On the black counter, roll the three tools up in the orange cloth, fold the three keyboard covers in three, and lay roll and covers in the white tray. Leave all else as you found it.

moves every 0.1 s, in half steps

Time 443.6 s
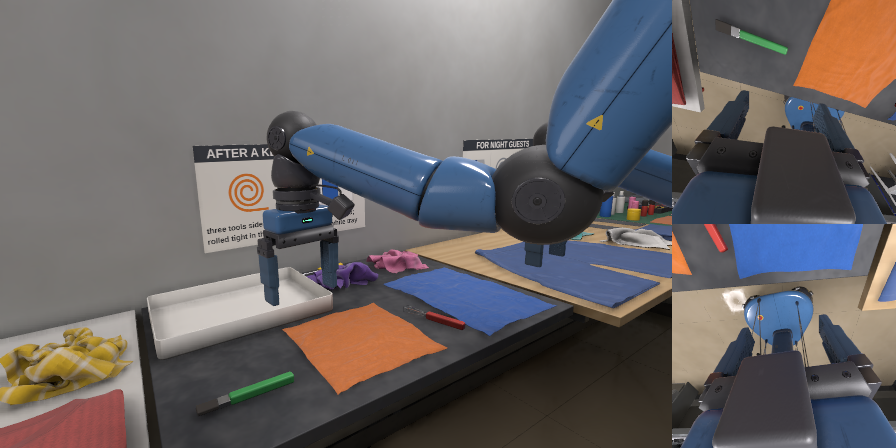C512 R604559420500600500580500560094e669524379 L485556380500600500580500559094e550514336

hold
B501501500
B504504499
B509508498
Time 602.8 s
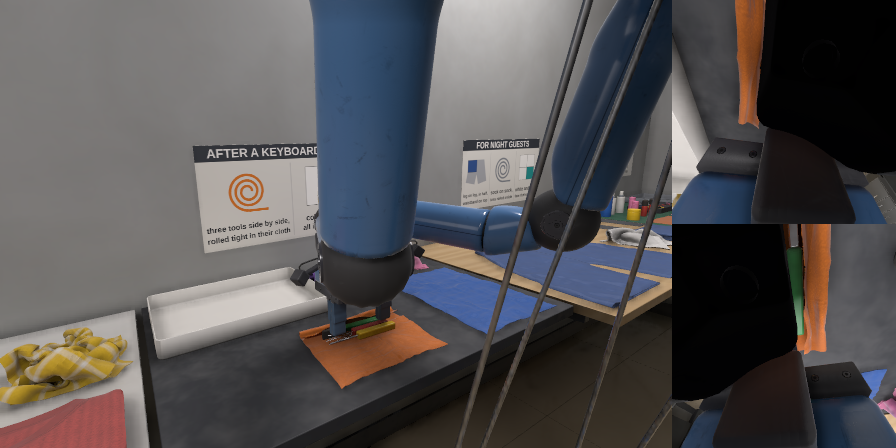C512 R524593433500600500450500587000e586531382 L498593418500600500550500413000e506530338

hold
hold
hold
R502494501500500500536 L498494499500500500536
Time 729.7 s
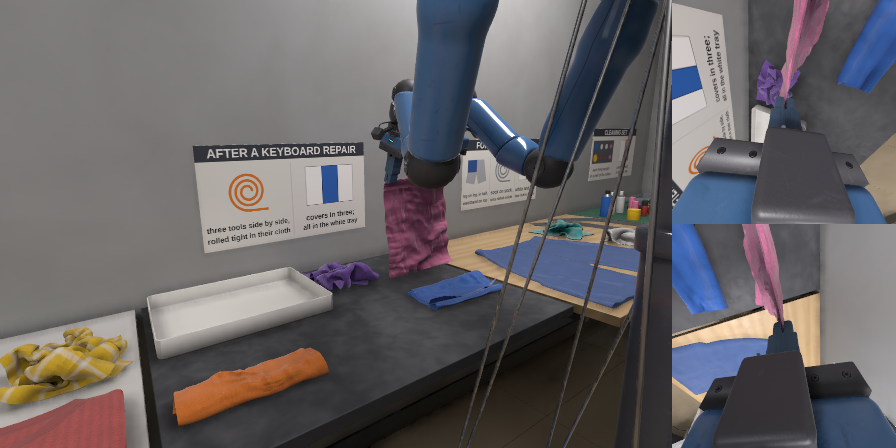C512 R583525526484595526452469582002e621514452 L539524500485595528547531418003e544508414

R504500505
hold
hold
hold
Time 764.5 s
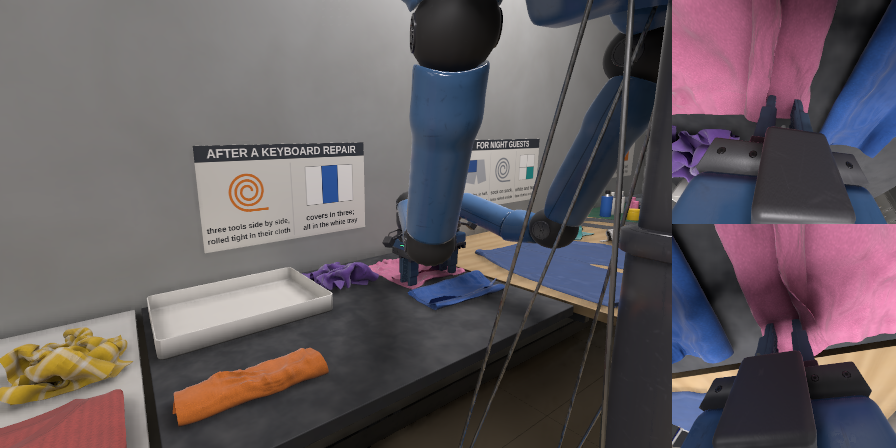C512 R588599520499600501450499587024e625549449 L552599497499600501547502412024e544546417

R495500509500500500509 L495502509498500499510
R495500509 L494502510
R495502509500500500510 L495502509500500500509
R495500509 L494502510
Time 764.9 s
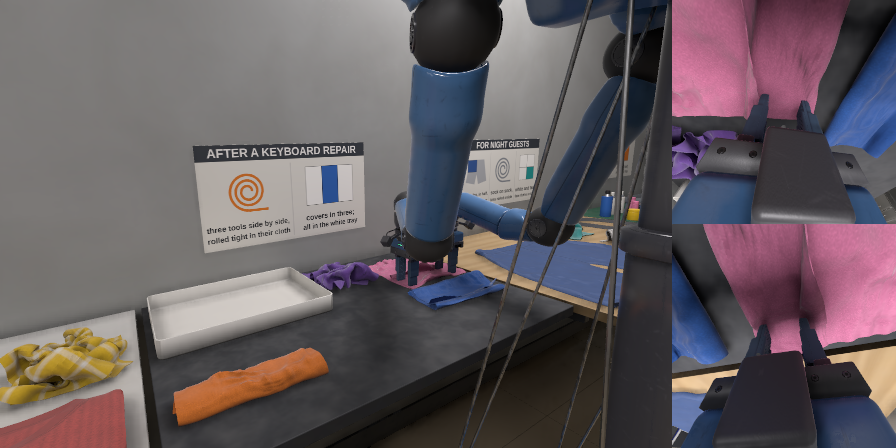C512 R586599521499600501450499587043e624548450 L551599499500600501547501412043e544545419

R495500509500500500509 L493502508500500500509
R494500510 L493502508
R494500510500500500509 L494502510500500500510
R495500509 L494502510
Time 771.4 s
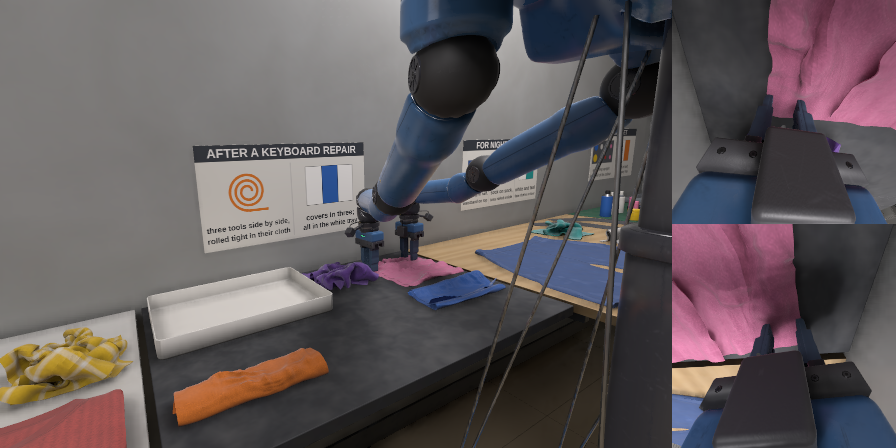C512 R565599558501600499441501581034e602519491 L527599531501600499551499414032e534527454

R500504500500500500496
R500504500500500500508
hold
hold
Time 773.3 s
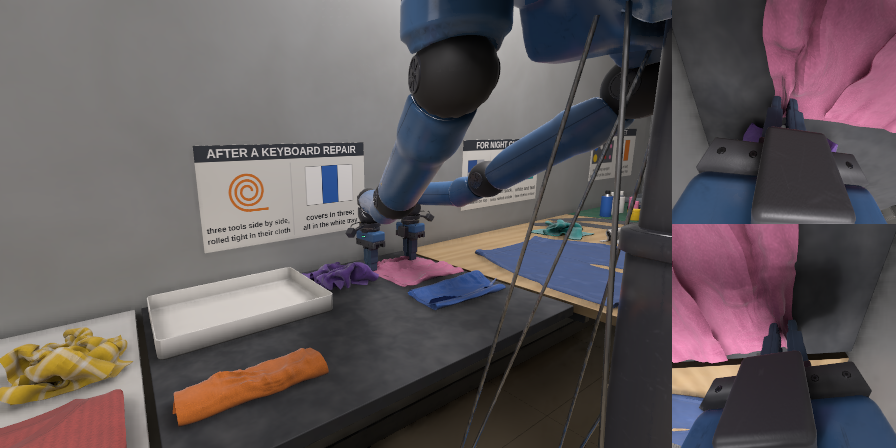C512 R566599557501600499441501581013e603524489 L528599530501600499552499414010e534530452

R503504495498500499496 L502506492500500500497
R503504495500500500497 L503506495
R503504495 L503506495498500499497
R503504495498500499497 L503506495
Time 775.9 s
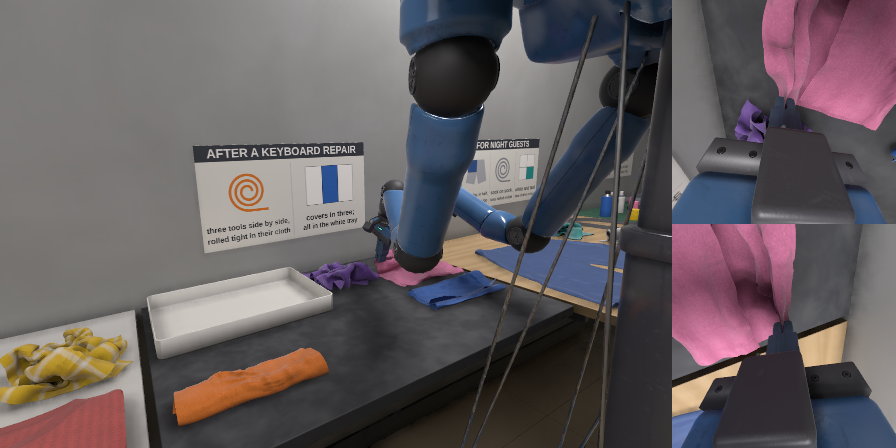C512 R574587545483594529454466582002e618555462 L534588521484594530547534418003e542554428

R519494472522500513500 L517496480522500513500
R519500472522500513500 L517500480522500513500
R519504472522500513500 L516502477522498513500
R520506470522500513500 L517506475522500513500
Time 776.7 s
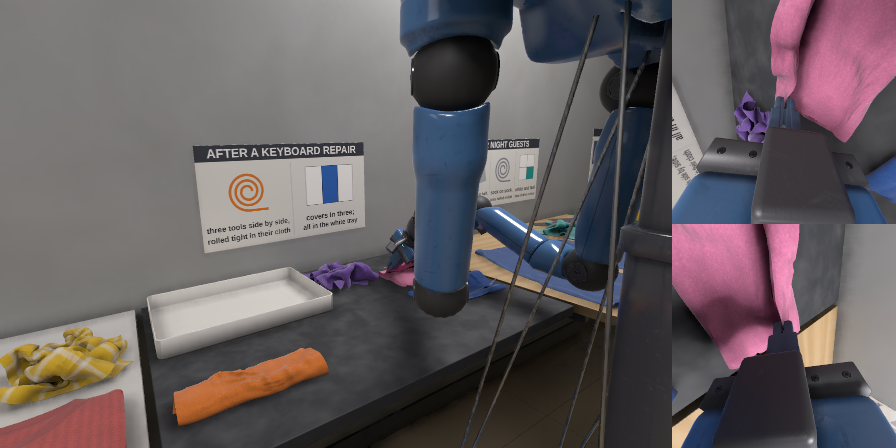C512 R583590531467575558463433565002e635568430 L542591510467574558537567436003e545565402

R522516466517500510500 L517516475517500510500
R522512466516500509500 L518512473514500508500
R521508468512500507500 L519510476512500507500
R517508475509500505500 L513506482509500505500
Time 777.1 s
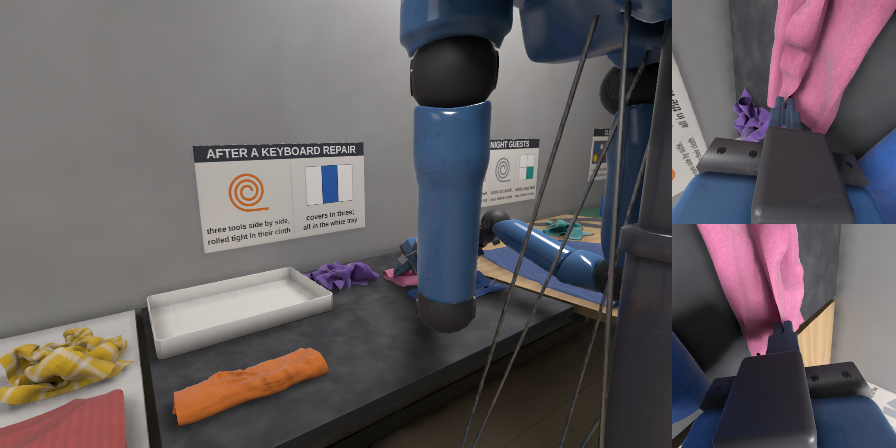C512 R588593524462566565467425557002e642569416 L546593505462566565533575443003e545568392

R511506485505500503500 L507504488505500503500
L505502496
hold
R500500500
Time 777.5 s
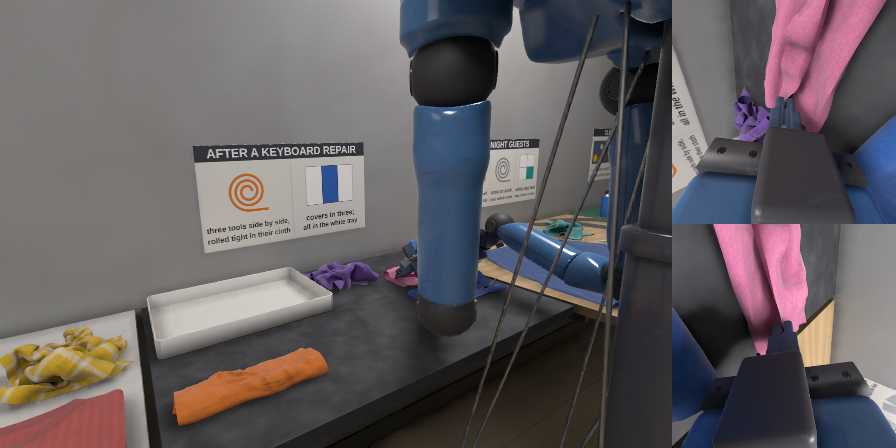C512 R589593523462565566468424556002e643568412 L547593504462564566532577444003e545568390

hold
R501500498500500500526 L498500499500500500526
R500498500
R499498502 L499498502
R498496503 L497496505
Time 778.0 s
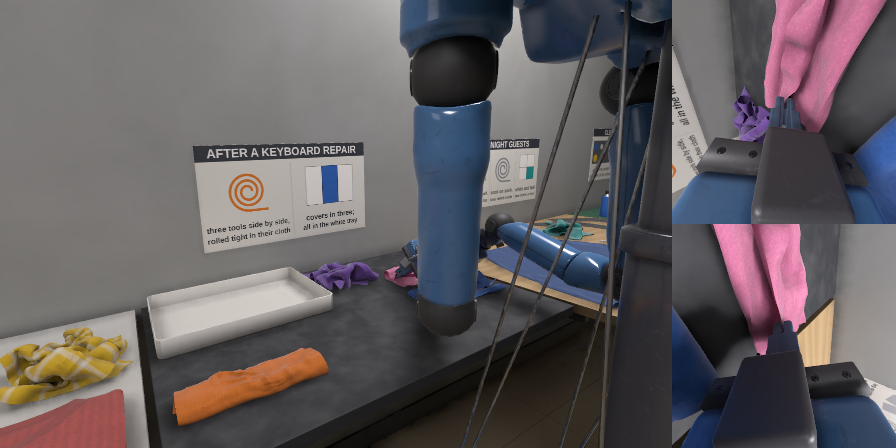C512 R589593523462565566468424556005e643568412 L547593504462564566532576444003e545568390

R498494503 L496494507
R497494505 L495494509
R497494505 L495492509
R496492502 L496492507
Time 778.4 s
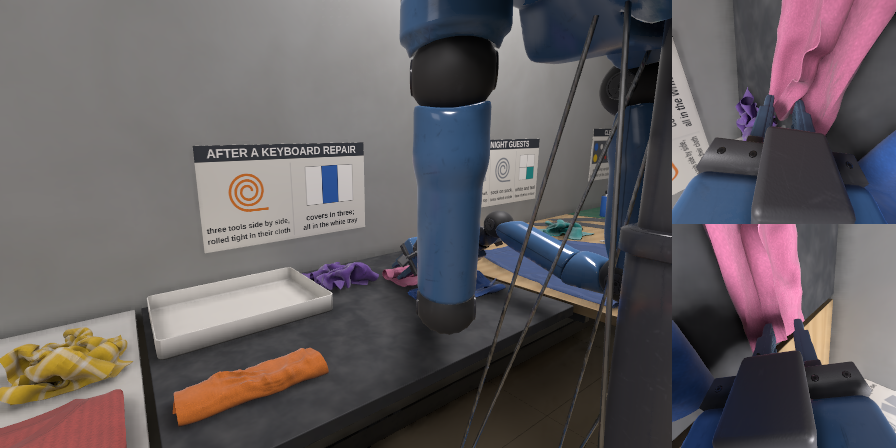C512 R588592524462565566468424556028e643569414 L546592506462564566532576444029e545568391

R497492501 L497492505
R502490497498500499500 L501492498498500499500
R506490490495500497500 L506490490495500497500
R510490483493500496500 L510490483493500496500
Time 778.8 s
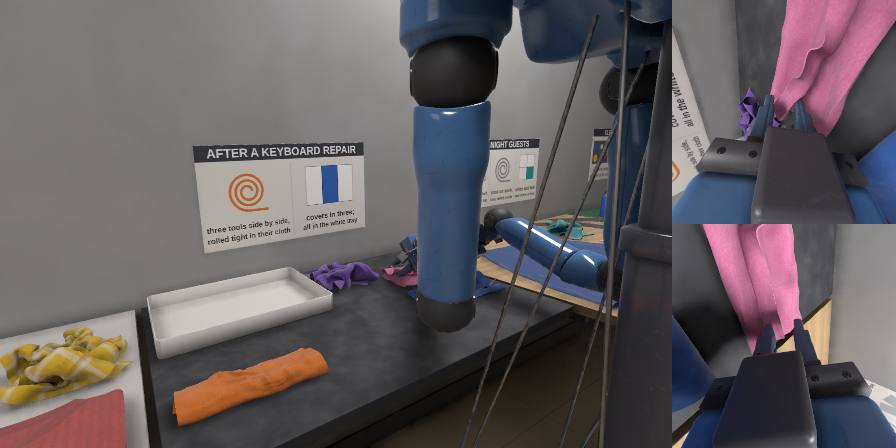C512 R588590523463566565467425557028e642569414 L546590505463566565533575443029e545567392

R512488479491500495500 L512490479491500495500
R511490481488500493500 L511490481488500493500
R507490488484500491500 L507490488484500491500
R502492497481500489500 L503492495481500489500
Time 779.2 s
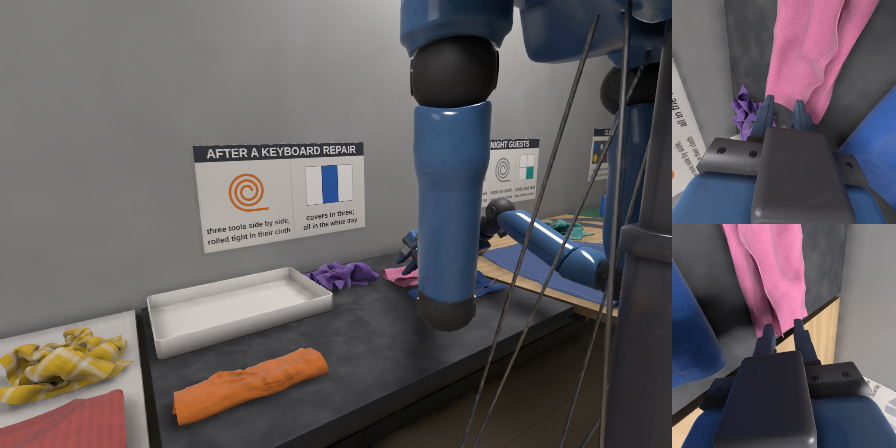C512 R591588519466574559463432564028e642569415 L548588501466573559537568436029e545567393

R499494502478500487500 L499492502478500487500
R497496505474500485500 L497494505474500485500
R496496507472500484500 L496496507472500484500
R490498513474500485500 L497498510474500485500
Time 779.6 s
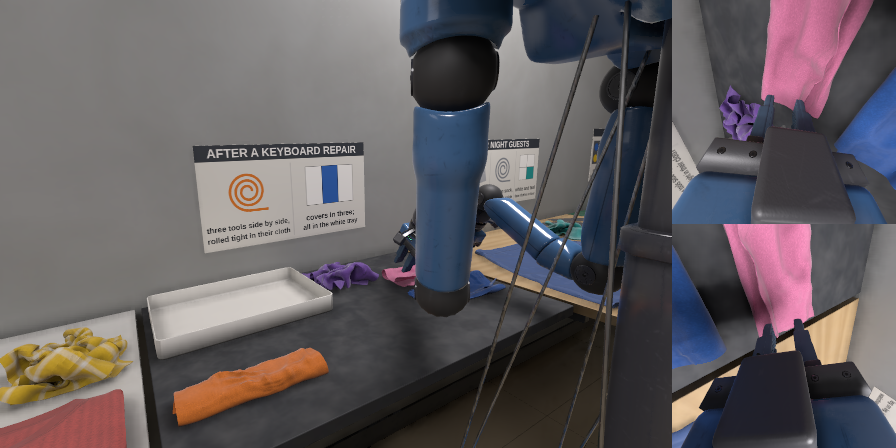C512 R590587520475586544457450575028e636568428 L548587502475587544543550425029e546565404

R484500519473500487500 L497500512474500485500
R480500523473500487500 L495502516474500485500
R478502526474500485500 L493502519476500486500
R477502528476500486500 L493502519476500486500
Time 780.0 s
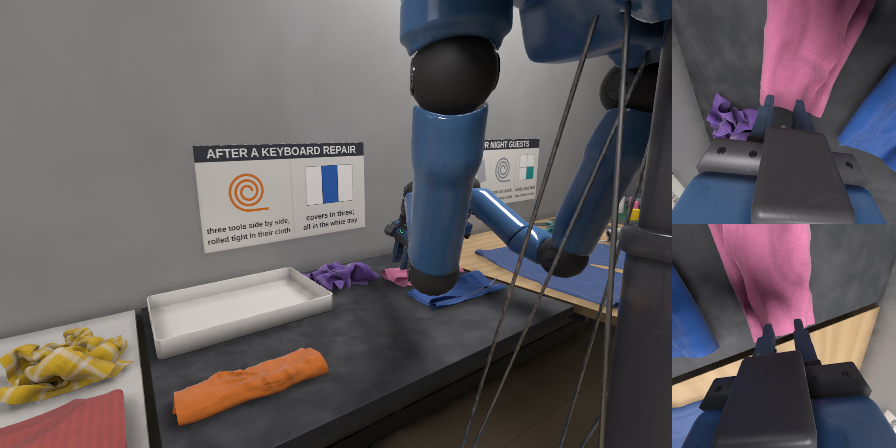C512 R586587525485596525453471583028e627564445 L547587506486595526548530417029e546560416

R478502526478500487500 L494502515478500487500
R484500519483500490500 L496500511483500490500
R491498508490500494500 L499498506490500494500
R496498502 L499498502495500497500
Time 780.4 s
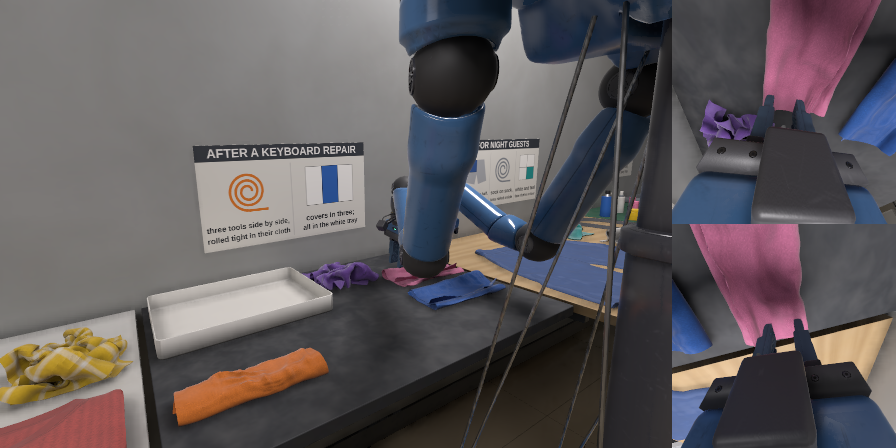C512 R582587530493599512451486586028e621559456 L546588508493599513549514414029e544555425

hold
hold
hold
L500498500
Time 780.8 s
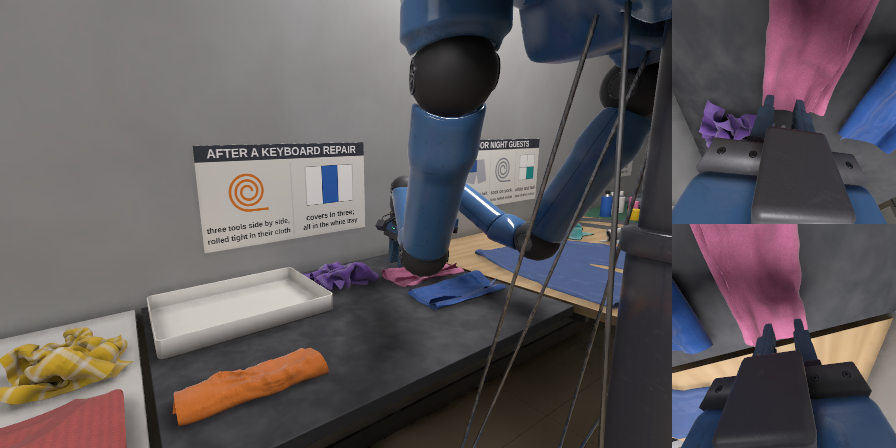C512 R582587530493599512451486586028e621559457 L546587508494599512549513414029e544555426

R500490500e500490500 L500490500e500490500
R500472500e500472500 L500474500e500474500
R500458500e499460502 L500458500e500460500
R501450498e499456502 L501450498e502458501
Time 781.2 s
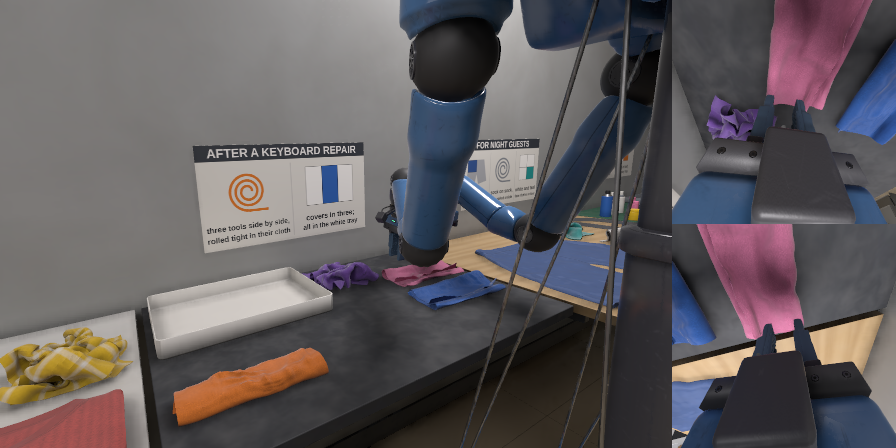C512 R582582530493599512451486586028e620553457 L545582509494599512549514414029e544550426

R501448498e498458503 L501448498e501458503
R500456500e499460502 L500456500e502460501
R500468500e501462498 L500468500e501462498
R500482500e502468497 L500482500e500470496
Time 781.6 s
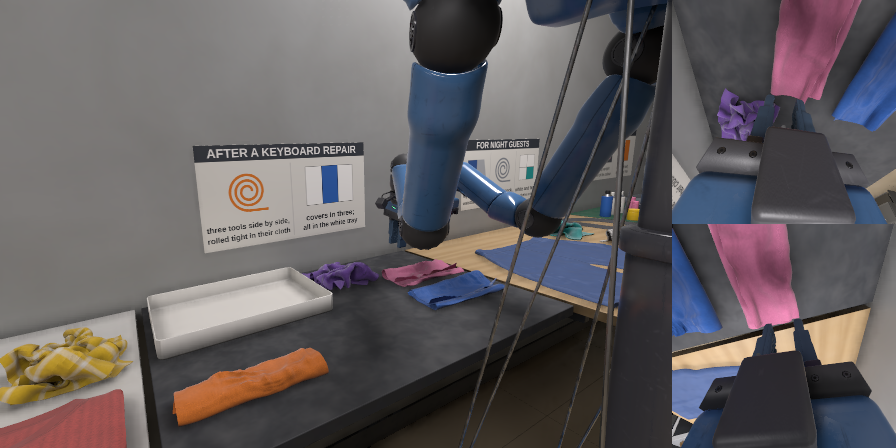C512 R582571530493599512451486586028e620544457 L546572509494599512549514414029e544540426

hold
hold
hold
hold
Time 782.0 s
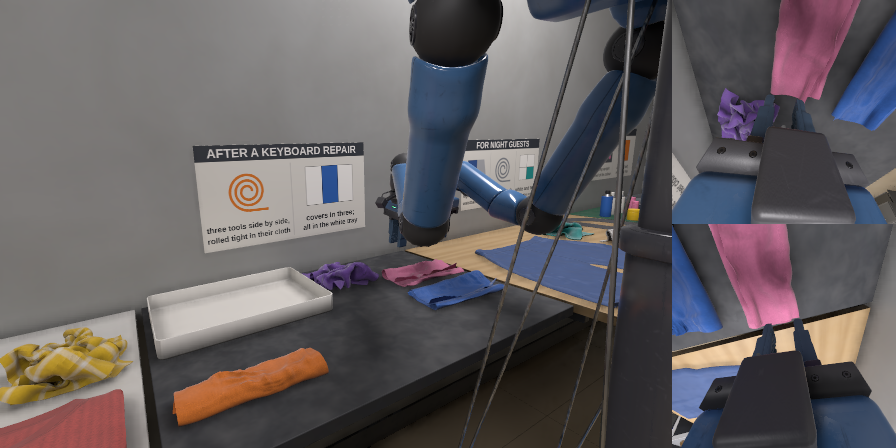C512 R582572530493599512451486586028e621543457 L546572508494599512549513414029e544539426

hold
B499504504
B496515513
B493528524
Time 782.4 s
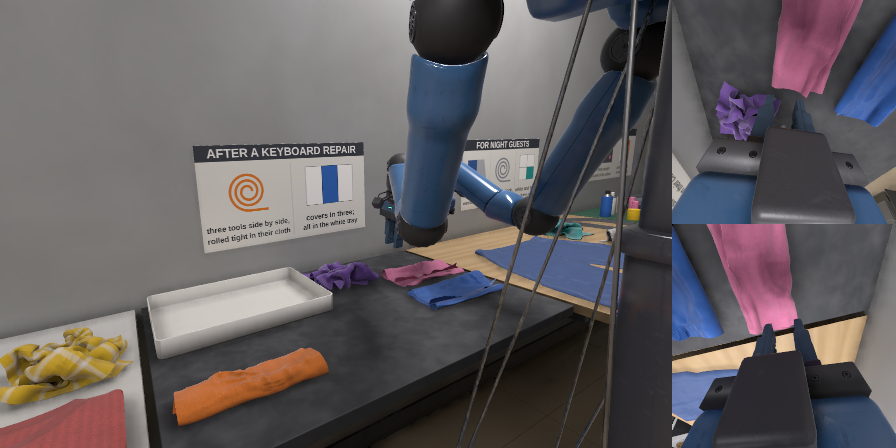C512 R576572527492599511449486585028e617543455 L540572505492599511552514415029e541539423

B490537531
B490539533
B491534529
B495521519
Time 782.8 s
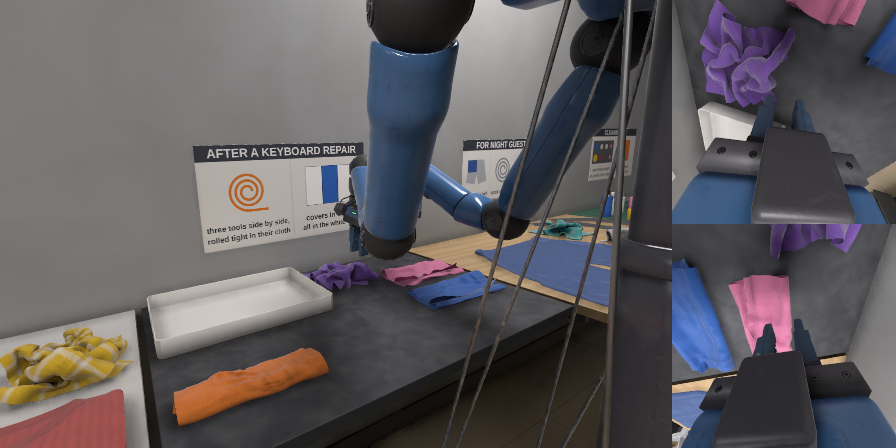C512 R549571514492599511441486580028e597543447 L515572489493599511559513420029e524539407

hold
hold
hold
hold
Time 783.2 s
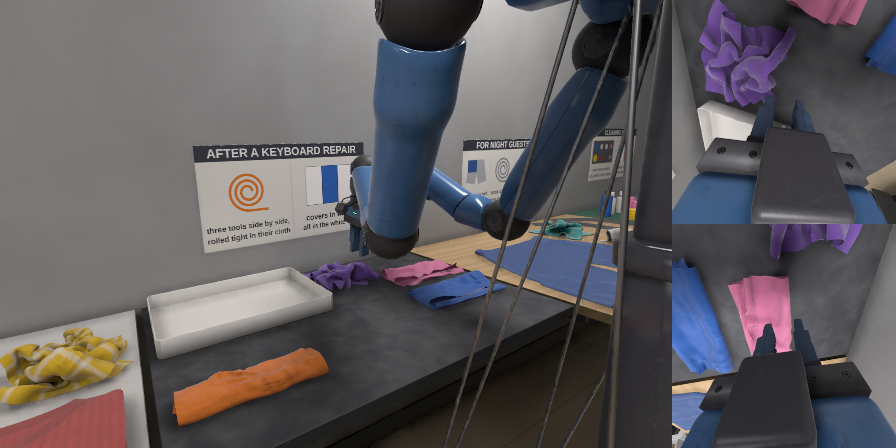C512 R549572514491599511441486579028e595543446 L515572489492599511560514421029e523539406

hold
hold
hold
hold
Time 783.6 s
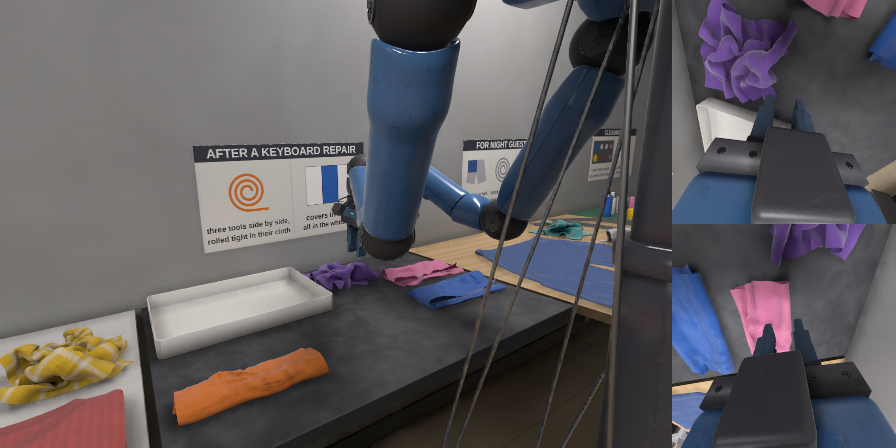C512 R547571513491599511440486579028e595543446 L513572487492599511560514421029e523539406

hold
hold
R494502494500502500504 L495502497500502500504
R485504486 L487504495
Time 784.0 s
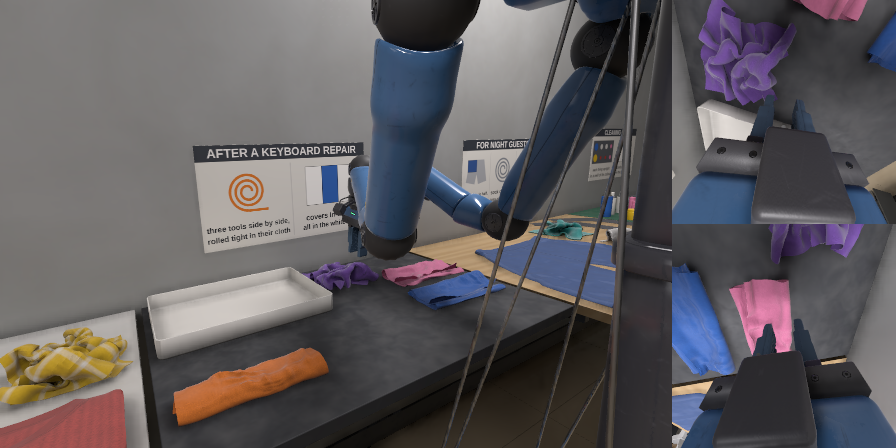C512 R547572513491599511441486580028e595543445 L514572488492599511559513420029e523539405

R475508476500504500500 L481508493500504500500
R466512471500508500500 L477514491500508500500
R464516467500510500500 L473516491500510500500
R462518466500508500500 L471516490500510500500
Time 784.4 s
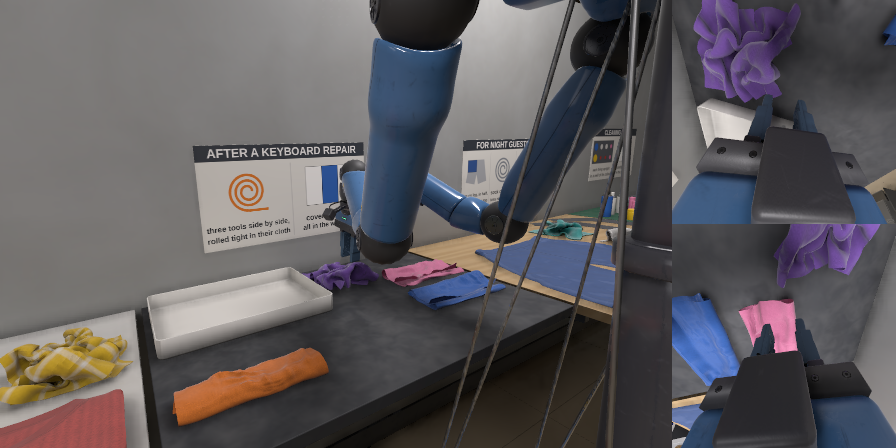C512 R540575506492599511446486583032e593543442 L508575486493599511554513417033e521540403

R462516466500508500500 L471516490500508500500
R464514470500508500500 L473514491500508500500
R474510478500506500500 L481510493
R483506485500504500500 L489506496501504503500
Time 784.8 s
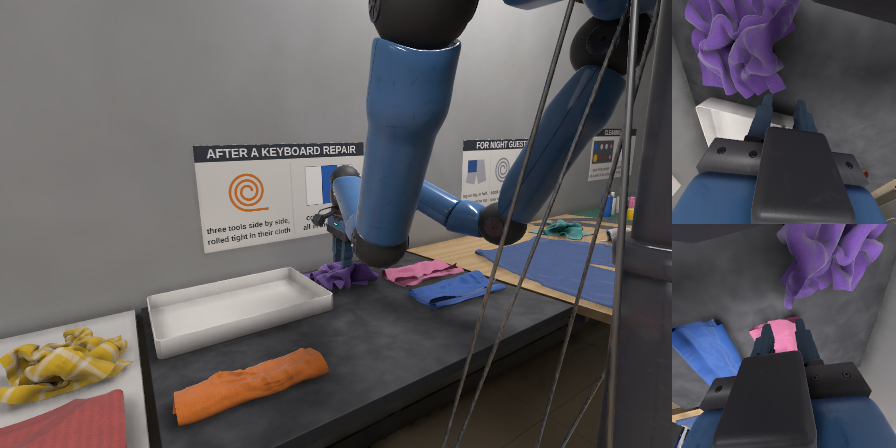C512 R533578500493599512450486586032e591544440 L503578484493599512550513414033e519541401

R492502493
R499500497 L500500500500500500500
hold
hold
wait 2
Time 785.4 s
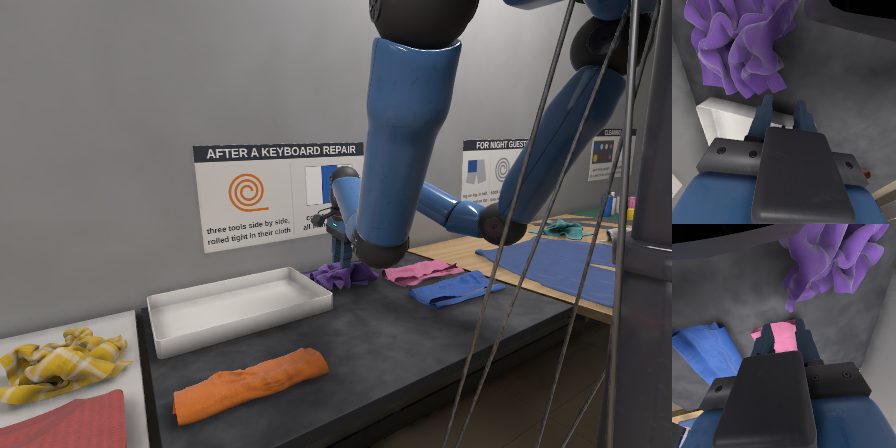C512 R532578500493599512451486586032e590544439 L502578484493599512550514414033e518541401

hold
R498498499 L499498497
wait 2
R500500500
hold
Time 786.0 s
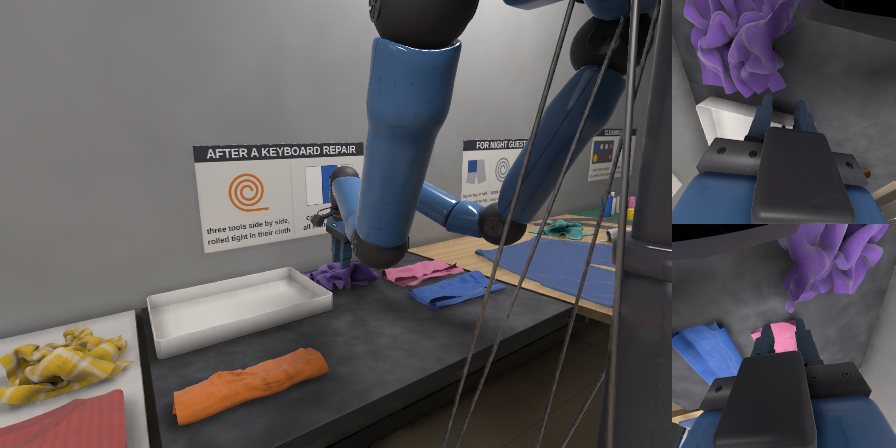C512 R532578500493599512451486586032e590544439 L502578484493599512550514414033e518541401

L500502500500498500496
R503500499 L499504502498494499500
L497508505497486498500
R505498499 L495512509498478496500
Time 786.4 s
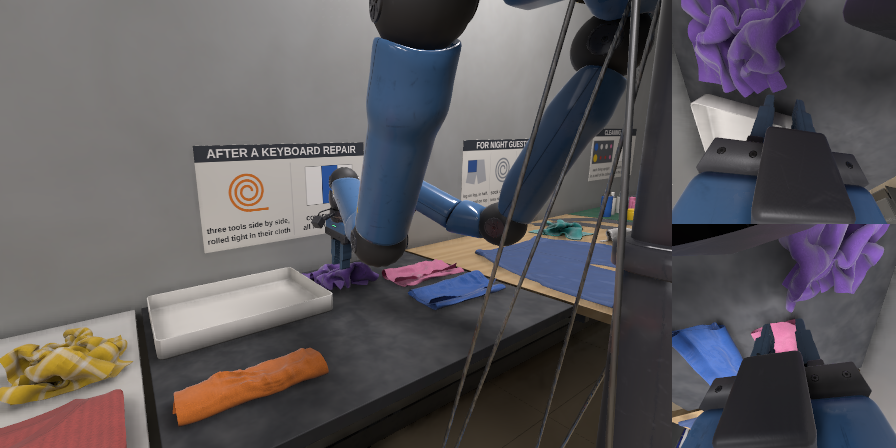C512 R532578500493599512451486586032e591544439 L502580485493599510556512418029e518541402

R505498499 L494514510498474496500
R506500497 L495516513496472495500
R506500497 L493518512496470495500
R505500499 L493518512496470495500
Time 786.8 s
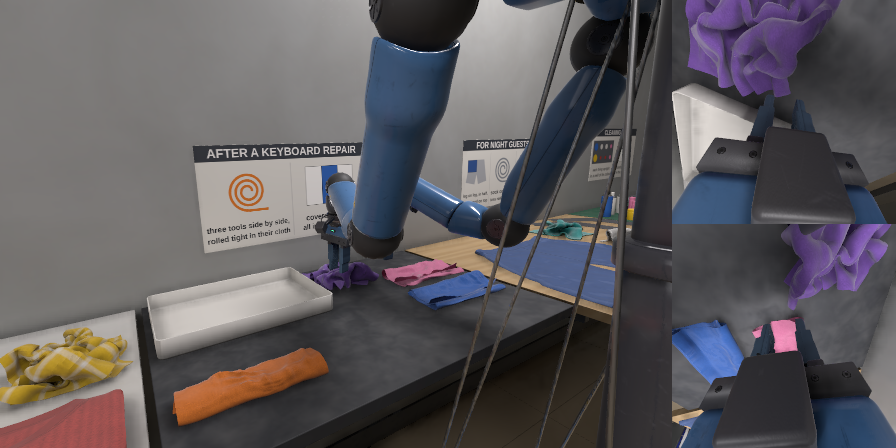C512 R534578499493599512451486586032e591544438 L500584487495600505573507432029e517538406

R505500499 L494516510496470495500
R506500497 L494516510496470495500
R505498499 L496518511496472495500
R505498499 L497518510498478496500
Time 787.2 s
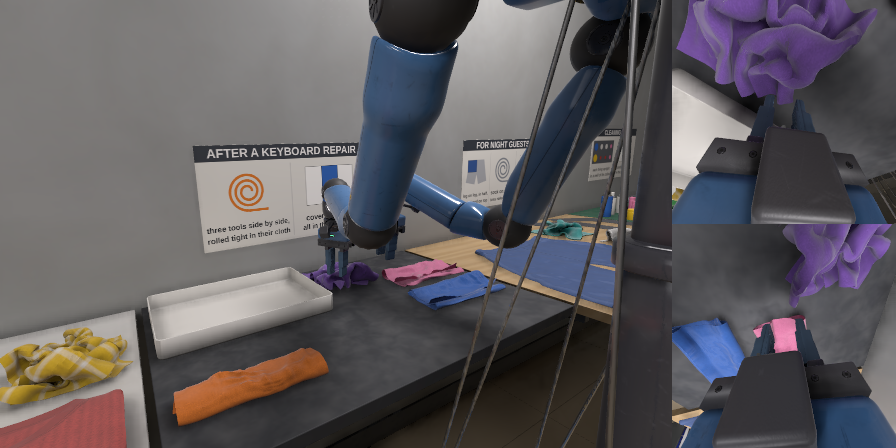C512 R535578499493599512451486586032e592545438 L499588490498600501586502450029e515535411

L497518505498486499500
L498518503498492499500
L499514502
L500510500
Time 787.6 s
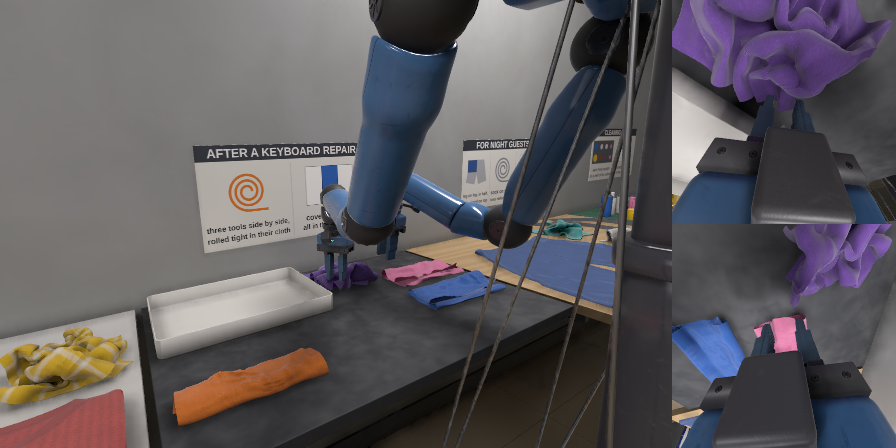C512 R535578499493599512451486586032e593545438 L499591491499600500589501455029e515533412

L501506498
hold
hold
hold
L500504500
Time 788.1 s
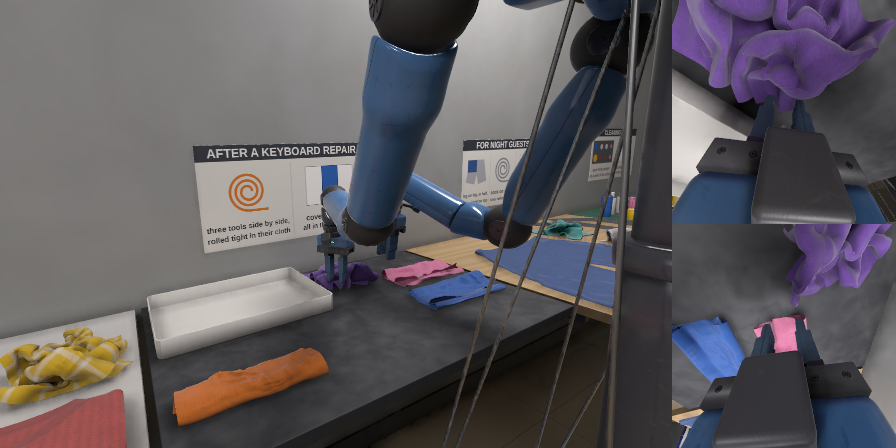C512 R535578499493599512451486586032e593545438 L499592491499600500589501454029e515534412

L500510500
L500516500
L501520498
L501522498
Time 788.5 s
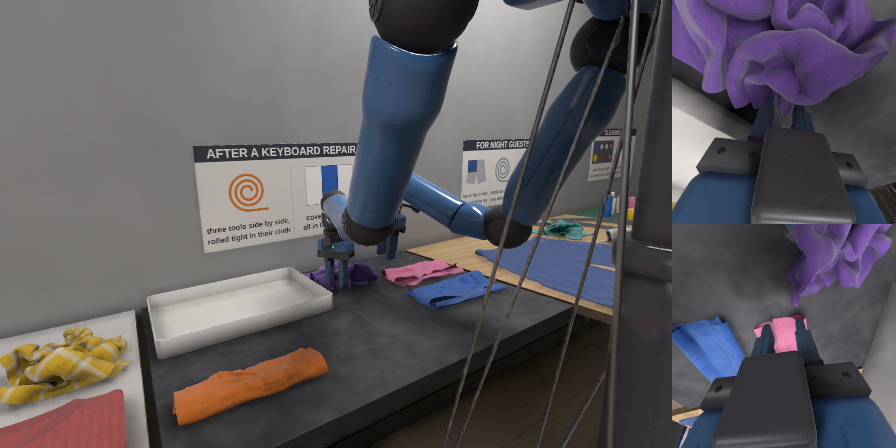C512 R535578499493599512451486586032e593545438 L499596490499600500589501454029e515534412

L501522498
L500518500
L500512500
hold
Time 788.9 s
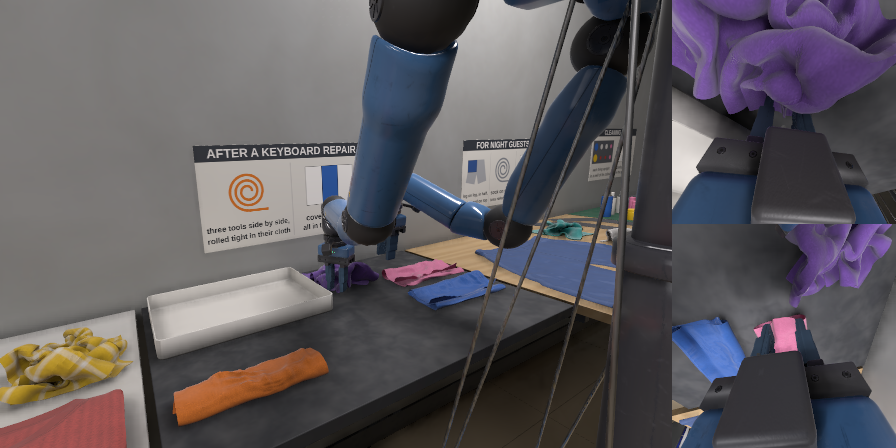C512 R535578499493599512451486586032e593545438 L499599490499600500589501454029e515533412

hold
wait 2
L500506500500500500494
hold
L497504501
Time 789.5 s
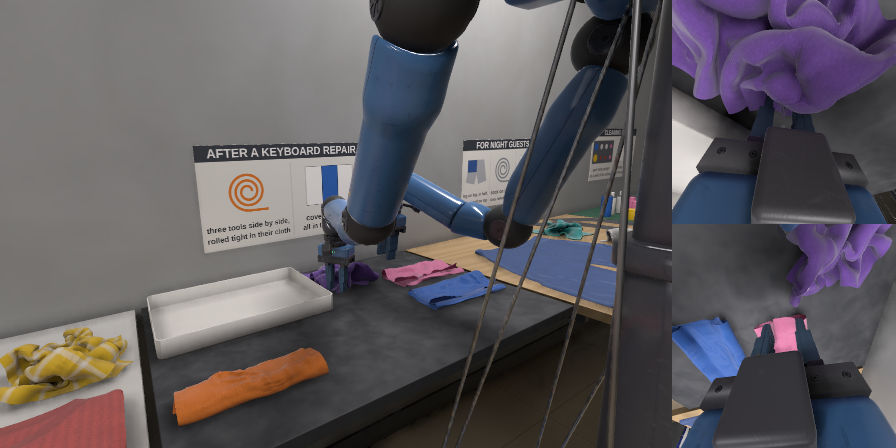C512 R535578499493599512451486586032e593545438 L499599491499600500589501454029e515533412

hold
L497506501
L496504500500500500494
L496504500
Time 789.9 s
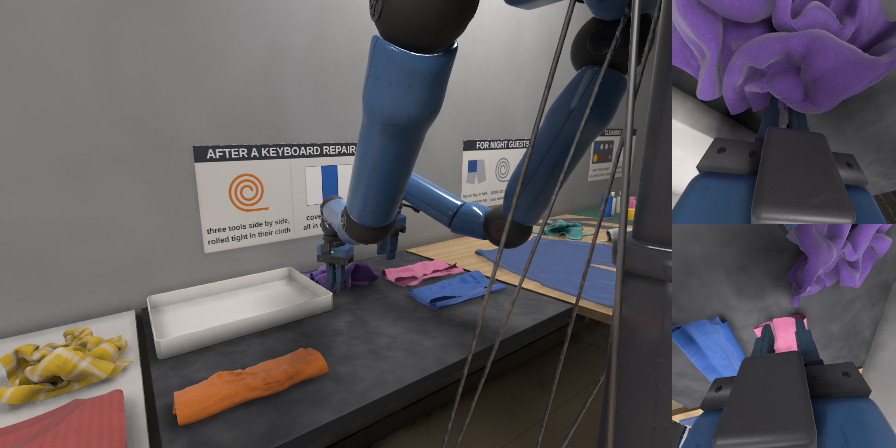C512 R535578499493599512451486586032e593545438 L498599491499600501589501454017e514533413

L496504500500500500494
hold
L498504499500500500497
L496504500
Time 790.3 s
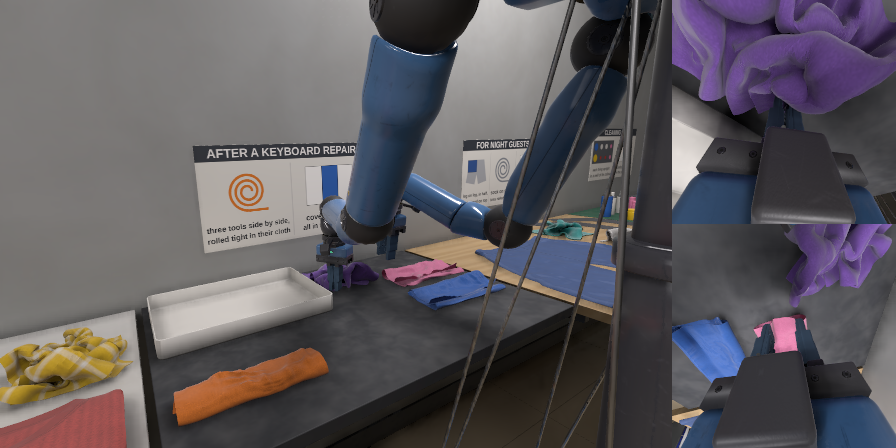C512 R535578499493599512451486586032e593545438 L498599491499600501589502454007e514533413

L496504500498500499497
hold
hold
L496504500
hold
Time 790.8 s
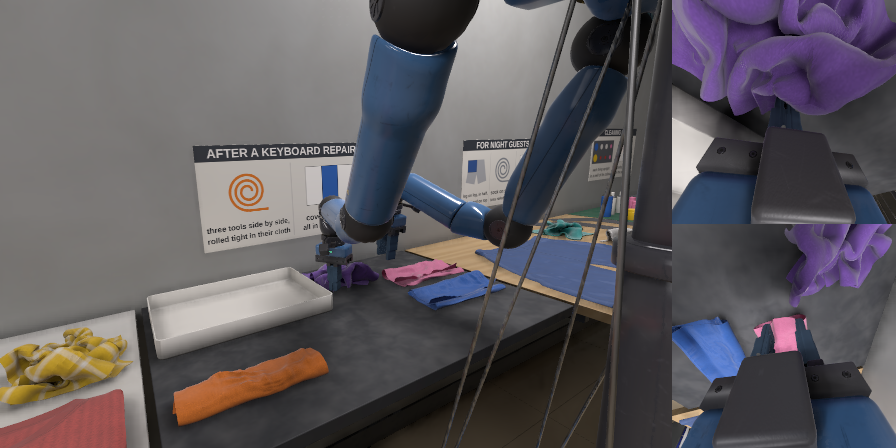C512 R535578499493599512451486586032e593545438 L497599492499600501589501454003e514532413

L498504499
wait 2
L499500497500502500500
L500492493502504501500
L500478488502508501500
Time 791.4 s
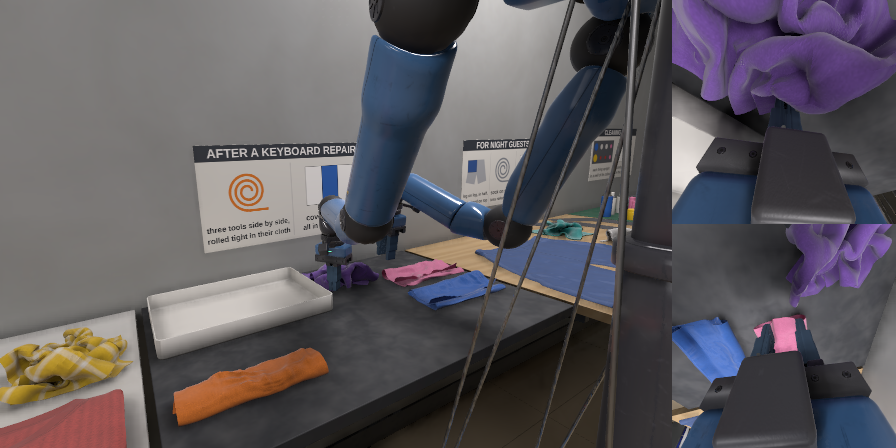C512 R535578499493599512451486586032e593545438 L497598491499600501588502453003e514533412

L502468485502512501500
L501464482502514501500
R500500500 L501466478502516501500
R495502501 L502470473501516503500
